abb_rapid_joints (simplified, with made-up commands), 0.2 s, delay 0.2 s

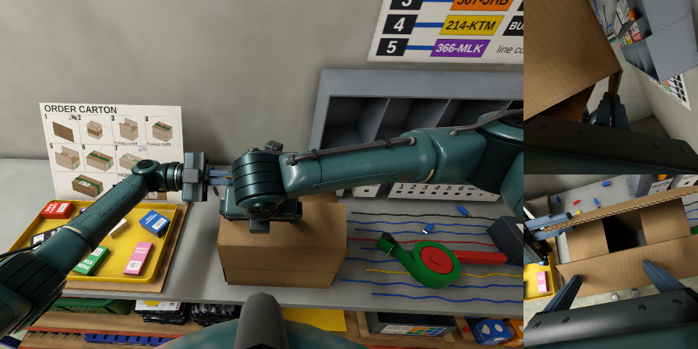R joints 83 16 -97 112 56 -89 101, 421 0 241, 42 -2 -91, -4 -100 0, 110. L joints 42 22 -42 55 134 -76 40, 533 55 236, -5 -100 1, 75 -3 67, 4. Torso joints 484. Base. Head 0 44. Camera 111 0 656, 72 0 -70, 0 -100 0
T_ROB_R: MoveAbsJ [83.0,15.8,-96.6,112.3,55.9,-89.4,100.9], v10, fine, tool0;
T_ROB_R: g_MoveTo 110.0;
T_ROB_L: MoveAbsJ [42.0,22.3,-41.5,54.6,133.7,-76.5,39.8], v10, fine, tool0;
T_ROB_L: g_MoveTo 4.3;
Set_torso [484.0];
Set_base [0.0,0.0,0.0];
Set_head [-0.1,44.1];

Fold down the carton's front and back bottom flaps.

T_ROB_R: MoveAbsJ [84.2,15.4,-95.0,115.1,57.7,-92.4,102.7], v80, fine, tool0;
T_ROB_R: g_MoveTo 70.0;
T_ROB_L: MoveAbsJ [42.2,22.6,-41.4,54.2,134.1,-77.1,41.1], v30, fine, tool0;
T_ROB_L: g_MoveTo 40.0;
Set_base [0.0,-0.1,0.0];
